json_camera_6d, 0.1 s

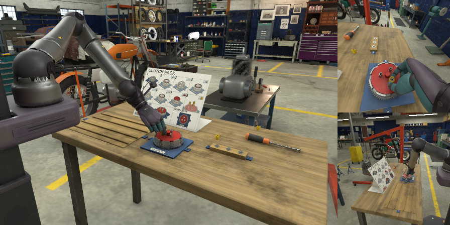R -26 82 1024, 36 77 53, 53 30 -79, 6, tips 15 31 124, 16 60 126, 7 45 63, -10 43 56, -22 41 51. Base. Camera 489, 0 -94 -34
{"arm": {"position": [-0.026, 0.082, 1.024], "rotation": [0.765, -0.569, 0.302, 0.534, 0.297, -0.792], "gripper": 0.006, "thumb": [0.015, 0.031, 0.124], "index": [0.016, 0.060, 0.126], "middle": [0.007, 0.045, 0.063], "ring": [-0.010, 0.043, 0.056], "little": [-0.022, 0.041, 0.051]}, "base": [0.000, 0.000, 0.000]}

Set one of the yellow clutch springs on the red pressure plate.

{"arm": {"position": [-0.026, 0.082, 1.024], "rotation": [0.765, -0.569, 0.302, 0.534, 0.297, -0.792], "gripper": 0.000, "thumb": [0.015, 0.037, 0.122], "index": [0.017, 0.053, 0.124], "middle": [0.007, 0.045, 0.063], "ring": [-0.010, 0.043, 0.056], "little": [-0.021, 0.041, 0.051]}, "base": [0.000, 0.000, 0.000]}
